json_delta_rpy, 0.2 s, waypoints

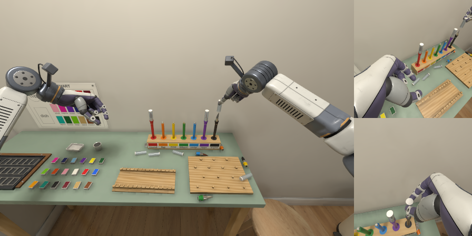R 727 -188 264, 28 46 -84, 86 -50 1, 5, tips 16 33 124, 15 61 125, 7 45 63, -10 43 56, -22 42 51. L 585 279 262, -26 -57 -78, -95 31 8, 13, tips 15 -27 124, 15 -66 126, 6 -43 74, -10 -40 66, -21 -39 60. Base. Camera 139 1 558, 84 1 -55, 1 -100 0

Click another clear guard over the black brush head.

{"right": {"position": {"x": -0.3, "y": 0.6, "z": -0.7}, "rotation": {"roll": 0.0, "pitch": -0.3, "yaw": 0.0}, "grip": 0.00, "thumb": {"thumb_x": 1.4, "thumb_y": 11.5, "thumb_z": -3.2}, "index": {"index_x": 2.0, "index_y": -11.1, "index_z": -3.8}, "middle": {"middle_x": 0.0, "middle_y": 0.0, "middle_z": -0.1}, "ring": {"ring_x": -0.3, "ring_y": -0.6, "ring_z": 0.3}, "little": {"little_x": 0.4, "little_y": 0.0, "little_z": -0.1}}, "left": {"position": {"x": 0.1, "y": 0.2, "z": -0.3}, "thumb": {"thumb_x": -0.1, "thumb_y": 0.6, "thumb_z": 0.0}, "index": {"index_x": -0.1, "index_y": 0.3, "index_z": 0.0}, "middle": {"middle_x": -0.1, "middle_y": -0.1, "middle_z": 0.2}, "ring": {"ring_x": 0.0, "ring_y": 0.0, "ring_z": -0.1}, "little": {"little_x": 0.2, "little_y": 0.1, "little_z": 0.1}}, "base": {"forward": 0.2, "left": 0.0, "turn_left": 0.0}}
